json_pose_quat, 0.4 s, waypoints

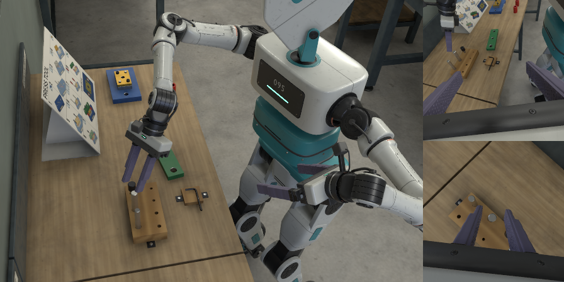R 620 -36 155, 44 11 -89, 25 -97 0, 44. L 361 278 320, 9 -82 -57, -100 -5 -7, 128. Base. Camera 1033 856 1220, -45 -59 -68, -83 56 6
{"right": {"position": [0.620, -0.036, 0.155], "rotation": [0.028, -0.965, -0.123, -0.231], "gripper": 0.044}, "left": {"position": [0.361, 0.278, 0.320], "rotation": [0.294, 0.631, -0.622, 0.359], "gripper": 0.128}, "base": [0.000, 0.000, 0.000]}

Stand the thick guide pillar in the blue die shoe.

{"right": {"position": [0.620, -0.037, 0.090], "rotation": [0.026, -0.965, -0.118, -0.232]}}
